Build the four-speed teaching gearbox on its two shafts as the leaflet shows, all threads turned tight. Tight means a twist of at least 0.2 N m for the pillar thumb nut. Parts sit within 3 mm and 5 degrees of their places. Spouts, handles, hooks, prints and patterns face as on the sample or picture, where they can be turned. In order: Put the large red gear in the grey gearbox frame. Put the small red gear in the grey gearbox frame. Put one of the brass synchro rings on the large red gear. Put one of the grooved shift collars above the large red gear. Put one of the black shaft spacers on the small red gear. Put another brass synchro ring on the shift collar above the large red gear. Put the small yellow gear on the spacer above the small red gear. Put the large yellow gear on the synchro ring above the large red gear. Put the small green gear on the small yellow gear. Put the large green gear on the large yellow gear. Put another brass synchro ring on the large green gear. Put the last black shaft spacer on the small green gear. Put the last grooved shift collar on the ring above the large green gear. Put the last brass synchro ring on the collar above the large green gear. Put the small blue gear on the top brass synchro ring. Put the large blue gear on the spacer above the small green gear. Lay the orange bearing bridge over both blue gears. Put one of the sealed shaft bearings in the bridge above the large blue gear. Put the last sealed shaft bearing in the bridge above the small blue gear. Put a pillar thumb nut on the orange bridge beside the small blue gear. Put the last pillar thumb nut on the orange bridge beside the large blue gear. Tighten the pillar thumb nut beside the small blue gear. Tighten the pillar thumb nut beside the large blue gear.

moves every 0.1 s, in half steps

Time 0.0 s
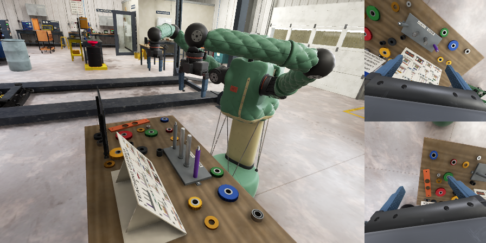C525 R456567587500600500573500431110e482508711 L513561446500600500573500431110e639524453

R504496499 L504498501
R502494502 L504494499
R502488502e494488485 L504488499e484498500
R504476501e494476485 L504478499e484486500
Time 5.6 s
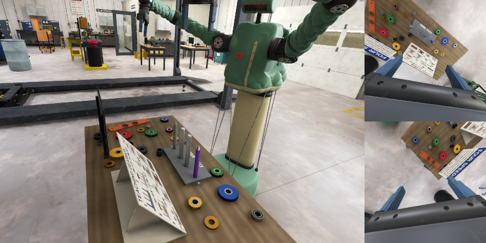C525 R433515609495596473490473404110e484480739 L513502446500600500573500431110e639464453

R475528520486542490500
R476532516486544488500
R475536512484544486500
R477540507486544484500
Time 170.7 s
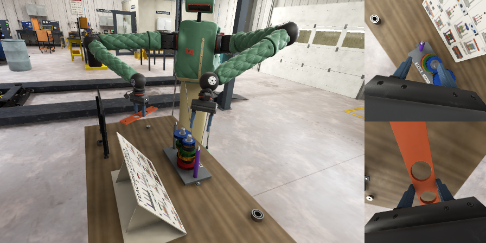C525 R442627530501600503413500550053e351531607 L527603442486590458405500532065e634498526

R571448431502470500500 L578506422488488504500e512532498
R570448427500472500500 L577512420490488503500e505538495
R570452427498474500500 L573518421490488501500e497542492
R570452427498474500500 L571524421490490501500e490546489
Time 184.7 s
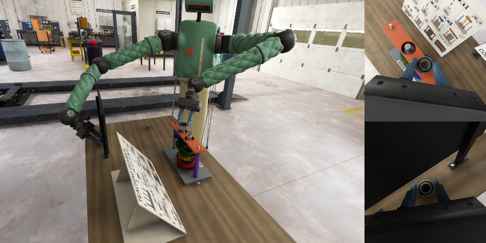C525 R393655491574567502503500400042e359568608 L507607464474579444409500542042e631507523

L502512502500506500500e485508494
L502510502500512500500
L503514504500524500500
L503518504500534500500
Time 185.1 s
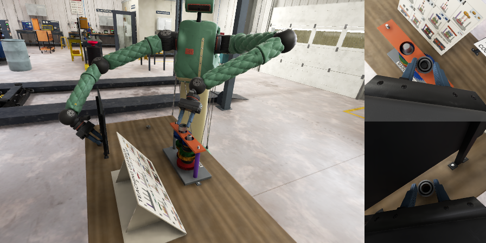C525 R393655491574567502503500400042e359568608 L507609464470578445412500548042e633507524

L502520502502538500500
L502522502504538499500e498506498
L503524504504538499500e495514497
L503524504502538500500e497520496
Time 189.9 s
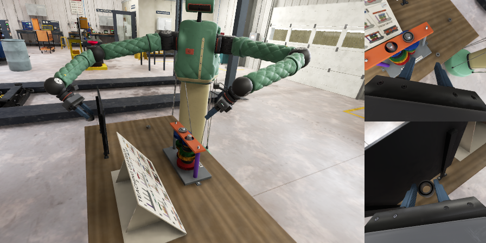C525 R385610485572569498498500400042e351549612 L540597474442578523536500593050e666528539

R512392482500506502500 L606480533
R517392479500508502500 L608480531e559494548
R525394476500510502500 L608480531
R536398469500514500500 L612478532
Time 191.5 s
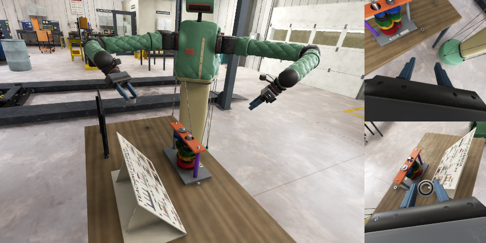C525 R450576460565565461448500414042e357536597 L594588488442578523536499593050e702525575

R600520477498510498500
R598524480500510500500e549502434
R602528481500512500500e553494432 Le487496482
R596526482500512500500
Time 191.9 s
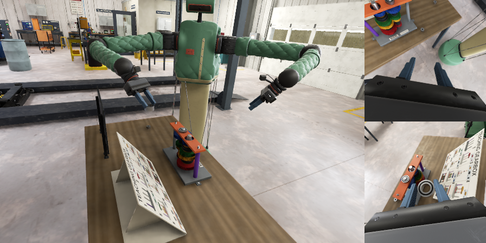C525 R472583455562565456442500419042e365535586 L594588488442578523536499593050e702525575

R599528486500512500500
R597528486500512502500
R597532486500514502500
R599532486500514502500
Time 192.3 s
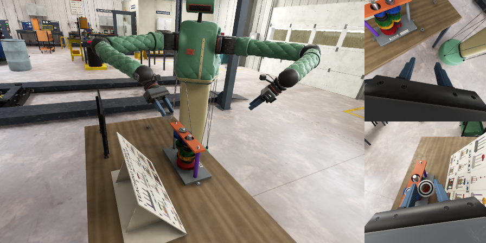C525 R493590451557566451434500425042e376533574 L594588488442578523536499593050e702524575

R597532488500512502500
R589536489500512502500
R581540490502512500500e573522447
R562542493502510500500e564524456
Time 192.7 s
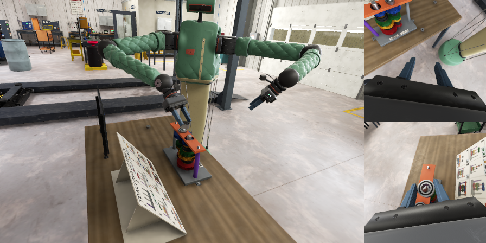C525 R512598447552567447428500430042e390535562 L594588488442578523536499593050e702524575

R542540496500506500500
R522534501
R506520501
R501506504
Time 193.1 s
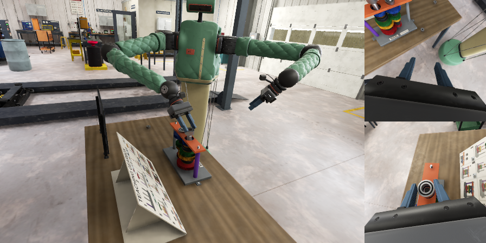C525 R516605446551567446427500432042e395539559 L593588488442578523536499593050e702524575

hold
R499496504
hold
hold
hold
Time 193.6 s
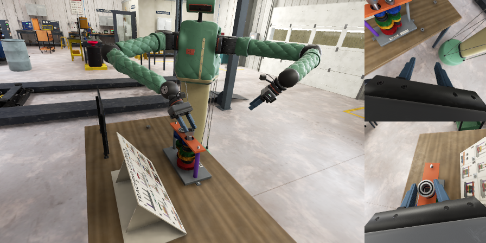C525 R516605447551567446427500432042e395539559 L594588488442578523536499593050e702524575

L494496503
R497498507 L492496503
hold
R497496505
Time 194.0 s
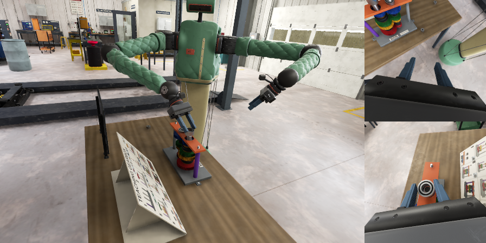C525 R516606447551567446427500432042e395540559 L593588488442578523536499593050e702524575

hold
hold
R500500500500502500500
R500504500498502500500
R500510500
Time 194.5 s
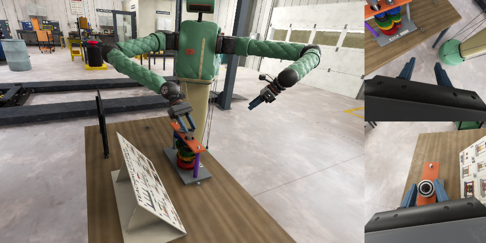C525 R516606446550567445426500432042e395540559 L593588488442578523536499593050e702524575

R500514502
R501514504500494500500
R499510506500486500500
R497514505500476500500
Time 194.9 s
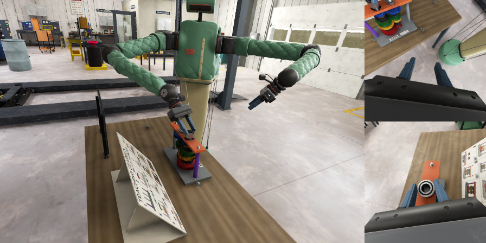C525 R516609446553567447430499429042e396541559 L593588488442578523536499593050e702524575

R499518504502468500500
R499520504502464502500e521536493
R499520504502462502500e525556494
R499518504500462502500
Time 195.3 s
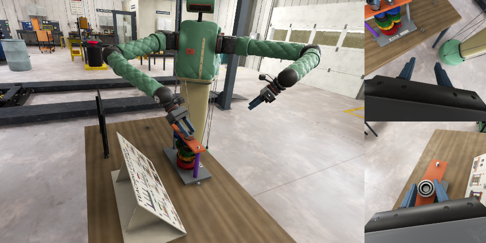C525 R517610447563566460446499416042e397545559 L593588488442578523536499593050e702524575

R499518504500462500500
R499520504500462500500
R499522506500466502500
R499520504500472502500
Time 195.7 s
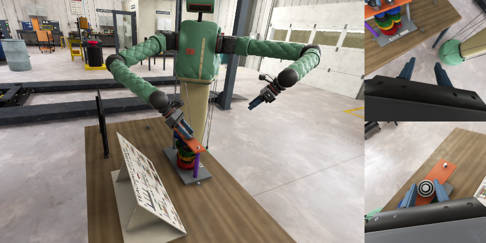C525 R517613447572566480474500403042e401556558 L593588488442578523536499593050e702524575

R499518504500478502500
hold
hold
hold
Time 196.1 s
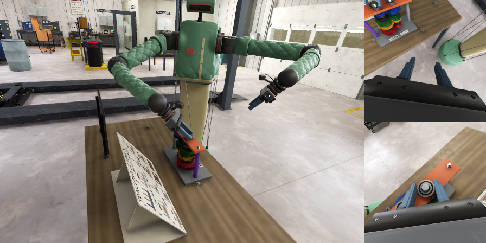C525 R517614447574566487483500401042e404559558 L593588488442578523536499593050e702524575

R498504502500498502510
R498500502500498502507
hold
R497494505
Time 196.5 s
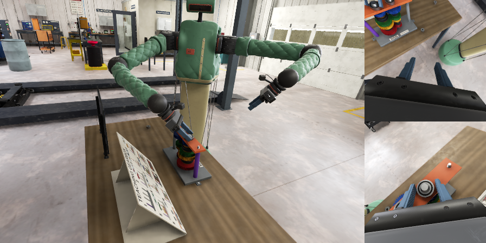C525 R517615447573567488484500401049e404559557 L593588488442578523536499593050e702524575

hold
R499494504
hold
hold
hold
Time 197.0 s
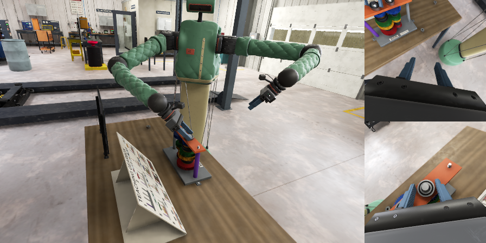C525 R517614447573567488484500401049e404558557 L593588488442578523536499593050e702524575

R498484502 L487502506500500500503
R496468503 L474506514
R485444506 L451512523
R469428512 L432518530
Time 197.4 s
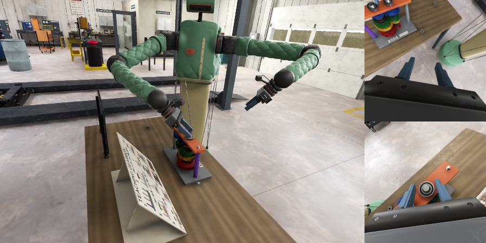C525 R516609448573567488484500401049e402555558 L588590490442578523536499593053e701524573

R442424516500502500500 L414526537
R419432524e451470525 L405530542
R405440528e446476532 L403530542
R401446528500500498500e447482536 L403530542
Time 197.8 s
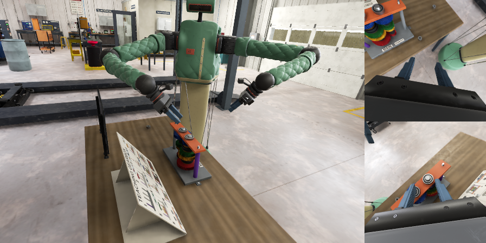C525 R501594452573567487483500401049e389547565 L568597498442578523536499593053e695527566

R401454528 L403532542
R401454528 L403532542500500500500e447512441
R395460529 L403532542e441514438
R393466530 L405530540500500498500e439512438
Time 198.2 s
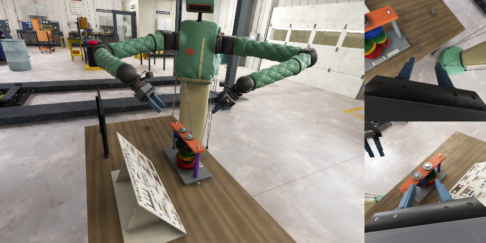C525 R479585458574567487483500401049e375543576 L548604507442578523536499593053e686528556

R393474528 L405532542497502494500e428514434
R391476528 L403532542497506492500e419506429
R389480530500498498500 L403534542494508489500
R389484532 L407534542492508485500
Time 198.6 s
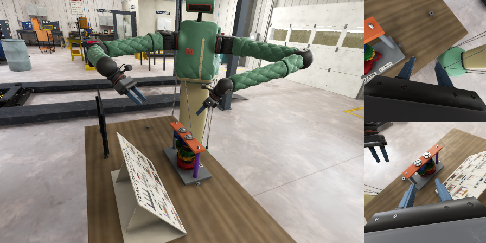C525 R459581463574566487483500401049e364542588 L530611515446581524539499592053e671529542

R391486530 L409534541491510483500
R391486532e471496540 L407534544491512481500e380494424
R391490532e473494538 L407534542489514481500e367492432
R393492530500500500500 L411532541489512481500e366496439
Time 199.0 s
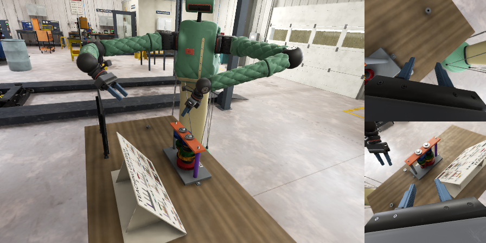C525 R433579470574566487484500401049e356540600 L508620525461589522547499588053e647526528

R393494530 L411534541489512481500e363496445
R395496531 L413532539490512483500e358500454
R395500531 L412532537490512483500e357504462
R396508533500500502500 L411534539487512482500e352510469
